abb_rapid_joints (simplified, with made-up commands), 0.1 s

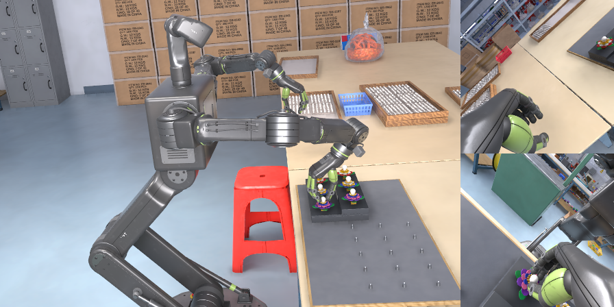R joints 93 16 -110 67 -59 104 35, 454 -129 73, 0 -1 -100, -97 -23 0, 11, tips 15 34 124, 21 61 125, 4 59 125, -13 56 122, -27 58 109. L joints 81 102 -69 132 82 -66 31, 356 384 201, -1 0 -100, -100 5 1, 25, tips 15 -27 125, 21 -66 125, 4 -67 125, -13 -67 122, -28 -69 109. Torso joints 346. Base. Camera 447 -1673 815, -16 92 -35, 99 14 -9
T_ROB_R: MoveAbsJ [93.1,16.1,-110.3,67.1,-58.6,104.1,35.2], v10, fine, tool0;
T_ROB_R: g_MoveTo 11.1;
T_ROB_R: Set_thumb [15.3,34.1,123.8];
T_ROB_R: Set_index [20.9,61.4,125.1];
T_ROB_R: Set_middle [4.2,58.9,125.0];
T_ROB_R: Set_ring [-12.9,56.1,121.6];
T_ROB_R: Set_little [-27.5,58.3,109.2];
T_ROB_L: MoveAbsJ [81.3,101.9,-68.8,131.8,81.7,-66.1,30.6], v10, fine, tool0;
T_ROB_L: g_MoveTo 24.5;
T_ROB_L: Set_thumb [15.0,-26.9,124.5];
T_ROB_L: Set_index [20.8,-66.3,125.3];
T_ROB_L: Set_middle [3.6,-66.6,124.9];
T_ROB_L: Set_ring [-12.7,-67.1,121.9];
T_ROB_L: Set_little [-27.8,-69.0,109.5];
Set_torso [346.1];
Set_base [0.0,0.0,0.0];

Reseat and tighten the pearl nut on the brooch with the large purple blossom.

T_ROB_R: g_MoveTo 0.0;
T_ROB_R: Set_thumb [15.3,32.0,123.8];
T_ROB_R: Set_index [20.9,62.4,125.1];
T_ROB_R: Set_middle [4.2,56.9,125.0];
T_ROB_R: Set_ring [-12.9,57.1,121.6];
T_ROB_R: Set_little [-27.4,59.1,108.5];
T_ROB_L: g_MoveTo 24.6;
T_ROB_L: Set_thumb [15.1,-26.7,124.6];
T_ROB_L: Set_index [20.8,-66.2,125.3];
T_ROB_L: Set_middle [3.6,-66.7,124.8];
T_ROB_L: Set_ring [-12.7,-67.2,121.9];
T_ROB_L: Set_little [-27.8,-69.1,109.4];
